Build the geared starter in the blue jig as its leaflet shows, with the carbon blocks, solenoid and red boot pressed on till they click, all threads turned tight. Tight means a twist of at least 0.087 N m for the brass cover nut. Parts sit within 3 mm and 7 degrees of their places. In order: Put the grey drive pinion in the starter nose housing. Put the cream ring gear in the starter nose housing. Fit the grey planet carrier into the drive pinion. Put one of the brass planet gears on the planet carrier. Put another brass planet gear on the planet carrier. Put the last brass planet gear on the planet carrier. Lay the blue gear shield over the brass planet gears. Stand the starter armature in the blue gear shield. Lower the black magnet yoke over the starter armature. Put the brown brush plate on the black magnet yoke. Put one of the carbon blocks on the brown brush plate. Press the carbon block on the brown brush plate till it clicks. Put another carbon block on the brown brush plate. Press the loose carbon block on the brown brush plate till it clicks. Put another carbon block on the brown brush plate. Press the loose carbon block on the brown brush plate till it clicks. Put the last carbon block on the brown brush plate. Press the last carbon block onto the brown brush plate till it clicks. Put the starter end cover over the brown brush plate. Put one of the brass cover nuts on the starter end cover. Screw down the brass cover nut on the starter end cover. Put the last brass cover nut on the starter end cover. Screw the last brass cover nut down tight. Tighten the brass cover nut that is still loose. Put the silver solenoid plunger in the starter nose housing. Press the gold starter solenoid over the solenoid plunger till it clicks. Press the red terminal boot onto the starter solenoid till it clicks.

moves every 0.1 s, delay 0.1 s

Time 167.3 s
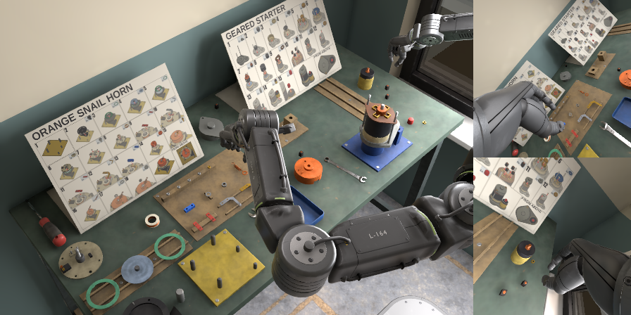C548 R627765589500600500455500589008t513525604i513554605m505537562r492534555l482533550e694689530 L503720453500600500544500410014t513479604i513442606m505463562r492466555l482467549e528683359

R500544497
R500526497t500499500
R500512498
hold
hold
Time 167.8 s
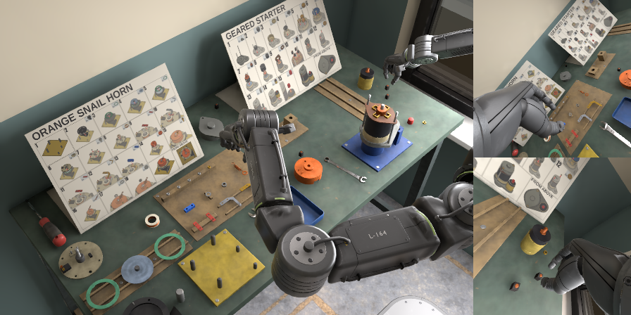C548 R627777589500600501454500589010t512523604i512555605m505537562r492534556l482533550e690694530 L503720453500600500544500410014t513479604i513442606m505463562r492466555l482467549e528683359

R501500499
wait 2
R500508499500499500500
R500516498499498500500
R500520498
R501517499
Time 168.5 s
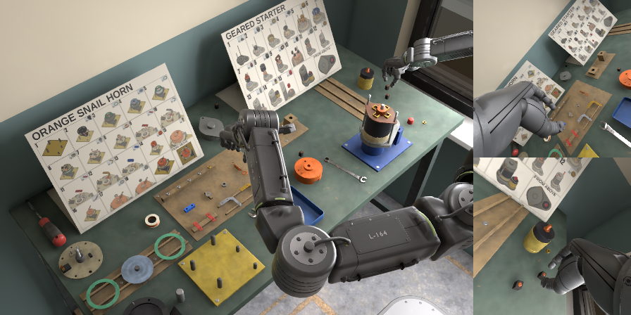C548 R626781588500600500453500588010t512523604i512555605m505537562r492534556l482533550e689697530 L503720453500600500544500410014t513479604i513442606m505463562r492466555l482467549e528683359

hold
R500504499
hold
Rt500503500i500497500
Rt500505500i500495500
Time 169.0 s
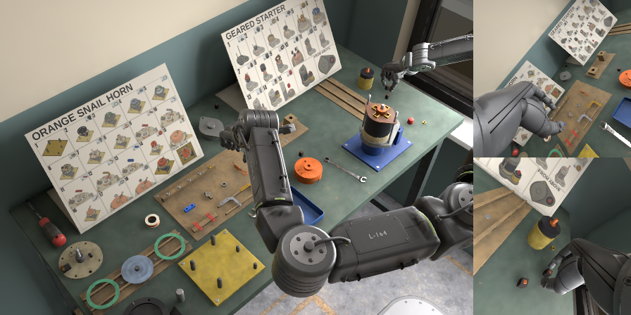C548 R626784588500600500453500588010t512523604i512555605m505537562r492534556l482533550e688699530 L503720453500600500544500410014t513479604i513442606m505463562r492466555l482467549e528683359

hold
Rt500505500i500495500
Rt500505500i500495500
R501499499i500495500
Rt500501499i500498499
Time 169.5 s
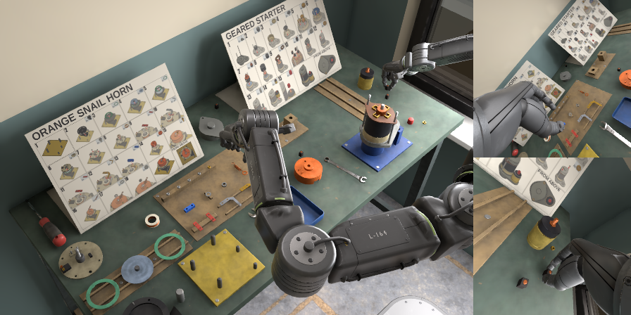C548 R626784588500600500453500588001t512529605i513549606m505537562r492534556l482533550e688699530 L503720453500600500544500410014t513479604i513442606m505463562r492466555l482467549e528683359

Rt501505498i501494498m500500499r500500499l500500499
Rt501510496i502490496m500500497r500500497l500500498
Rt502511496l501500498
Rt501511497m500500497l501500498
Rt501510497i501490496m500500497r500500498l501500498
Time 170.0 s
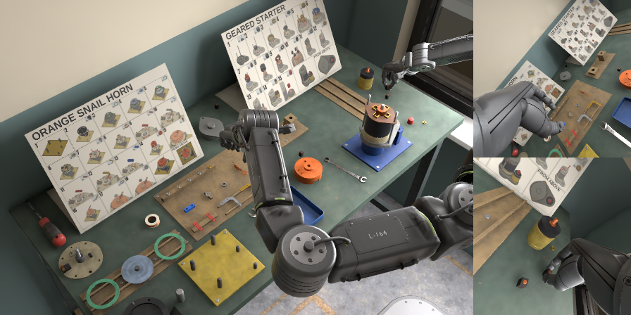C548 R626784588500600500453500588000t513530604i514548605m505537559r492534553l482533548e688699530 L503720453500600500544500410014t513479604i513442606m505463562r492466555l482467549e528683359

Rr500500498
Rm500500497r500500498l500500498
hold
Rm500500498r500500498l500500498
Rm500500498r500500498
R501491499
R501478499m500500498r500501498l500501498
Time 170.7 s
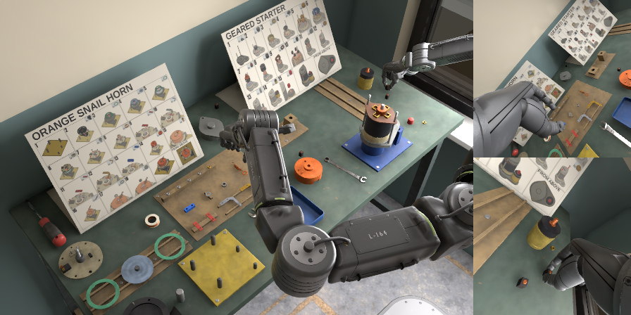C548 R626784588500600500453500588000t512530604i513548605m505537555r492533549l482533545e688698530 L503720453500600500544500410014t513479604i513442606m505463562r492466555l482467549e528683359

R501460499e513479500
R500444499e517471499
R499436493500499500500e520469498
R496435483500498500500e521471496
R490444468500497500500m500501499r500501499l500501499e522475494
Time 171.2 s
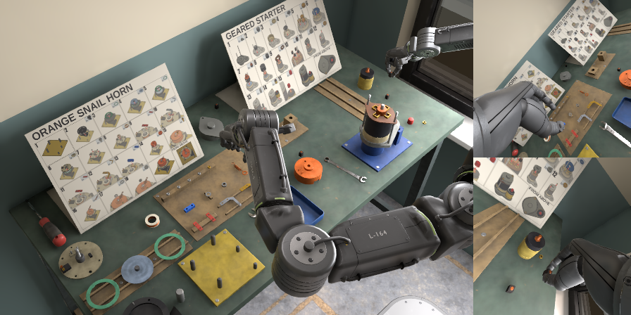C548 R626765588500600500452500588000t512530604i513548605m506537553r492534548l482534543e696687529 L503720453500600500544500410014t513479604i513442606m505463562r492466555l482467549e528682359

R485458452501496500500e517482495
R481471441501495500500
R480480435501495500500
R479484433500495500500
R478486432500495500500
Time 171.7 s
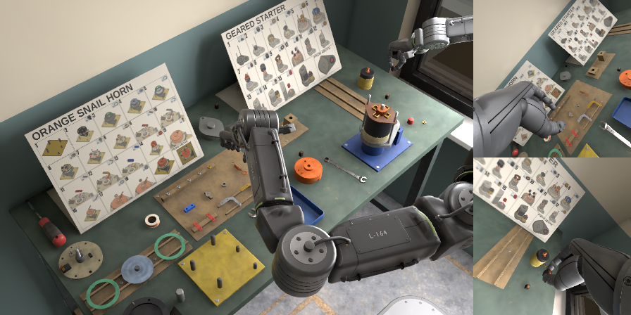C548 R619750566500600502447498585000t512530604i513548605m506538553r492535547l482535542e702682528 L503720453500600500544500410014t513479604i513442606m505463562r492466555l482467549e528683359

R478486432500494499500e487493503
R478486432500494499500e482490504
R479486432500494500500e475489504
R479487432501495500500
R481488438501495500500
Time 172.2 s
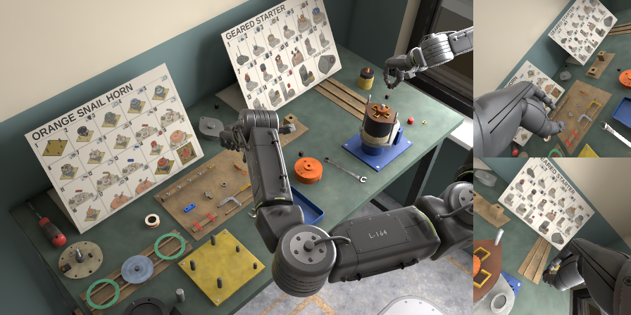C548 R611744541500600503441497581000t512530604i513548605m506538553r492535547l482535542e698679529 L503720453500600500544500410014t513479604i513442606m505463562r492466555l482467549e528683359

R484490449500496500500
R490493465
R495496481499498500500
R499499492
hold
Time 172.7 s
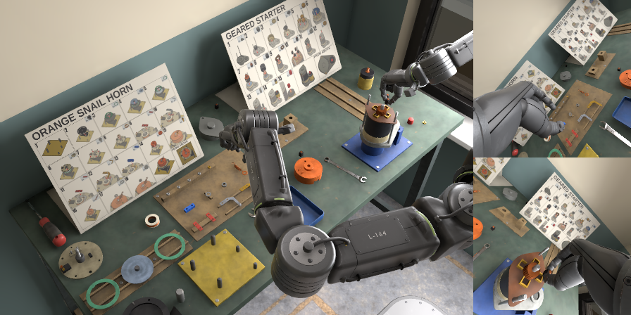C548 R604740521500600504437497578000t512530604i513548605m506538553r492535547l482535542e687677530 L503720453500600500544500410014t513479604i513442606m505463562r492466555l482467549e528683359

hold
hold
R501499500501501499500
R501500500
R501503500501501499500
R501505500
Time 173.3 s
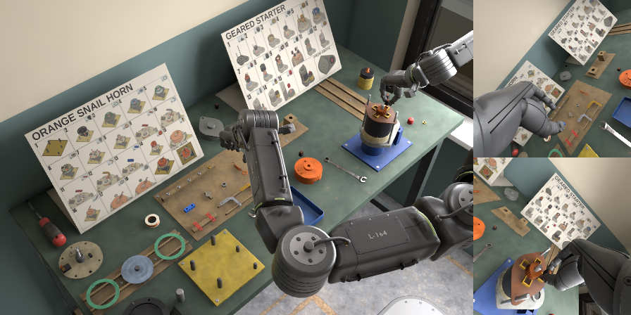C548 R604741521501600504437497578000t512530604i513548605m506538553r492535547l482535542e687677530 L503720453500600500544500410014t513479604i513442606m505463562r492466555l482467549e528683359

R502504499
R502502499
hold
hold
R500502499
R500505499
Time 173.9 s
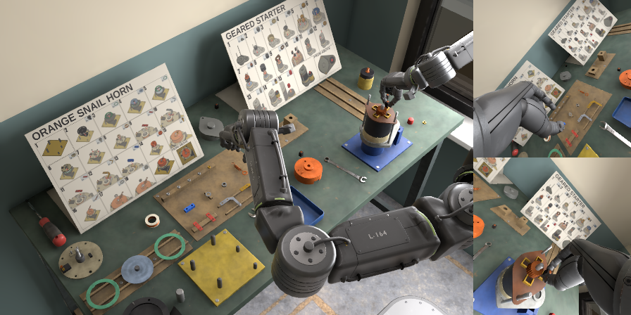C548 R605742521501600505438497578000t512530604i513548605m506538553r492535547l482535542e686678530 L503720453500600500544500410014t513479604i513442606m505463562r492466555l482467549e528683359

R500506499
R501506500e496500500
hold
hold
hold
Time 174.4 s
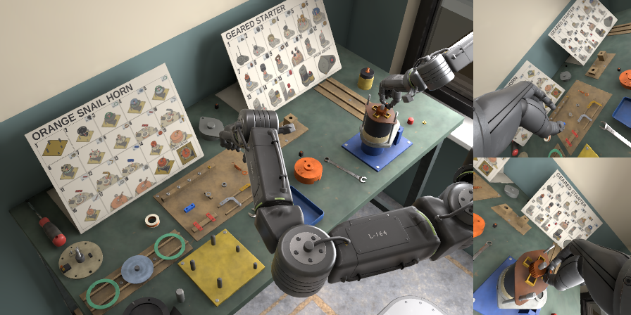C548 R604744521501600505438497578000t512530604i513548605m506538553r492535547l482535542e685678530 L503720453500600500544500410014t513479604i513442606m505463562r492466555l482467549e528683359

Rt503510497r499501500
hold
hold
R501497500
R501494499
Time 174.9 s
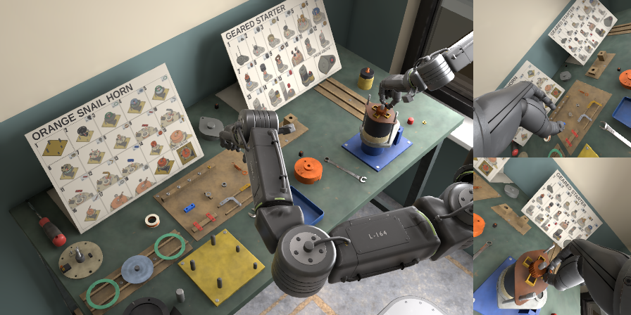C548 R604744521501600505438497578000t513530604i513548605m506538553r491536547l482535542e685678530 L503720453500600500544500410014t513479604i513442606m505463562r492466555l482467549e528683359

R501494500
hold
hold
hold
hold
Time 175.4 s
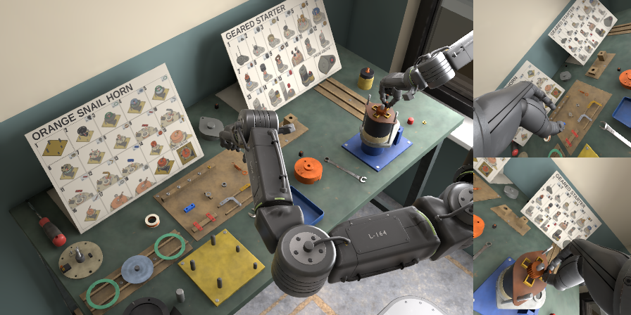C548 R604743521501600505438497578000t513530604i513548605m506538553r491536547l482535542e686677530 L503720453500600500544500410014t513479604i513442606m505463562r492466555l482467549e528683359

R502500499499503501500
R502501500497504502500
R502502500497504502500
R502503500
R501504500500501501500
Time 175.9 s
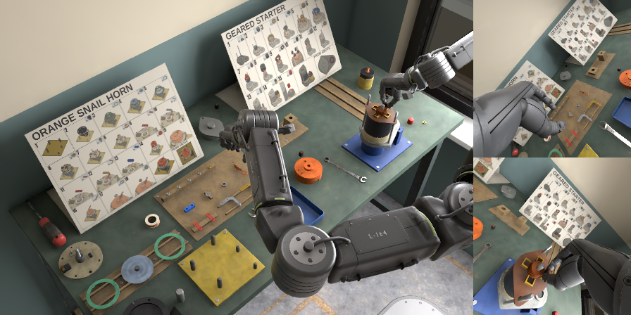C548 R605743521499600502441498581000t513530604i513548605m506538553r491536547l482535542e686678530 L503720453500600500544500410014t513479604i513442606m505463562r492466555l482467549e528683359

R501504499t501510497
hold
hold
hold
R501498500
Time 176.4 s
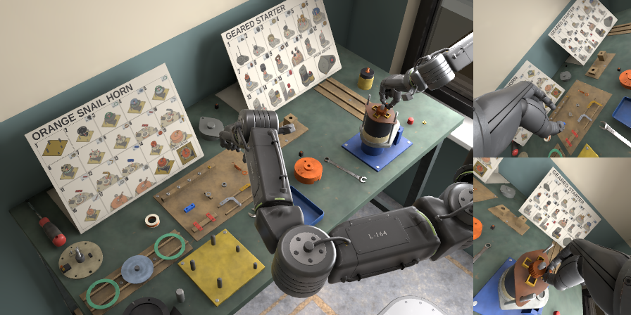C548 R604744521499600502441497581000t513531604i513548605m506538553r491536547l482535542e686679530 L503720453500600500544500410014t513479604i513442606m505463562r492466555l482467549e528683359

R501494500
hold
hold
hold
hold
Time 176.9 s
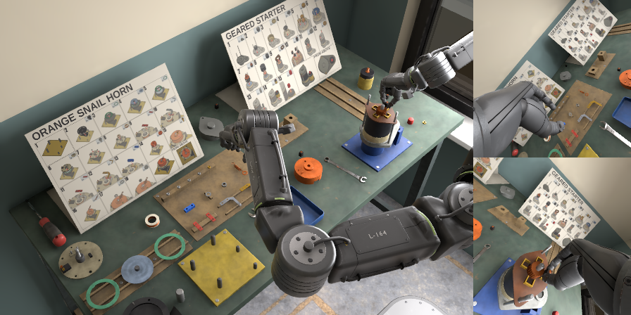C548 R604743521499600502441497581000t513530604i513548605m506538553r491536547l482535542e686678530 L503720453500600500544500410014t513479604i513442606m505463562r492466555l482467549e528683359

R501499499498497498500
R501499499497495497500
R500499500497495498500
hold
R501501500
R501503499t500509497
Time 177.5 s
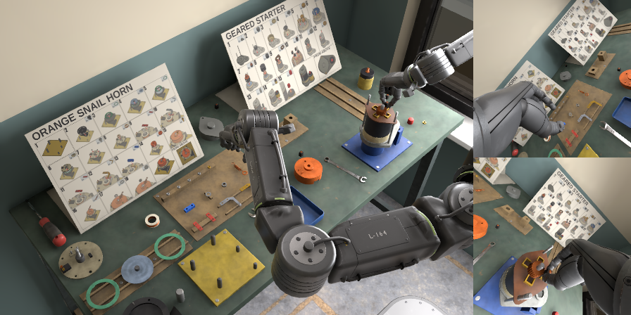C548 R604743521501600499437501578000t513530604i513548605m506538553r491536547l482535542e687678530 L503720453500600500544500410014t513479604i513442606m505463562r492466555l482467549e528683359

R501504499
R501504499
hold
hold
hold
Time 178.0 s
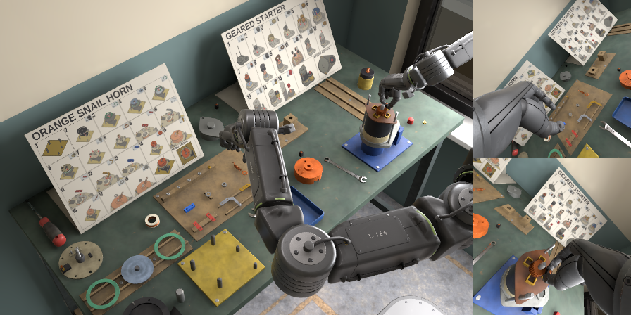C548 R604744521501600499437501578000t512530604i513548605m506538553r491536547l482535542e687678530 L503720453500600500544500410014t513479604i513442606m505463562r492466555l482467549e528683359

Rt501505499i501495499
Rt500499500i500499500
Ri500501500
Rt500498500i500501500
Rt500498500i500502500
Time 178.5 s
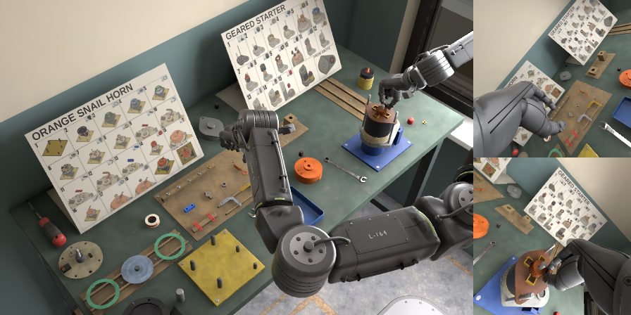C548 R604744521501600499437501578002t512529604i513549606m506538553r491536547l482535542e687678530 L503720453500600500544500410014t513479604i513442606m505463562r492466555l482467549e528683359

Rt500497500i499503500
hold
Rm500500502r500500501l500500501
Rm500499504r500499504l500499503
Rm500499507r500499503l500498505
